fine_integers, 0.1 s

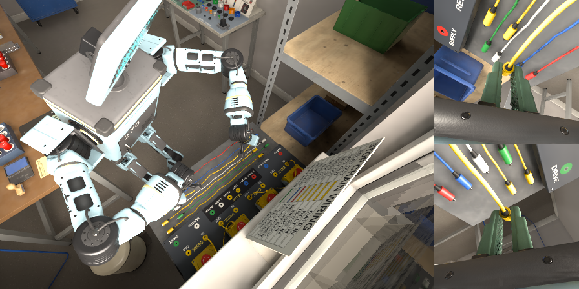R 369 -224 121, -16 -45 -88, 78 -61 17, 12. L 563 224 109, 23 44 -87, -97 9 -21, 13. Base. Camera 645 -311 983, -23 44 -87, 90 44 -1
36942,-22440,12058,24933,11582,-4837,1235,56338,22421,10928,-18242,19078,2316,1261,0,0,0

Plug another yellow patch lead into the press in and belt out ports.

39842,-20890,14247,26053,10739,-3134,0,57915,21355,13254,-19929,18639,986,0,10,1,1
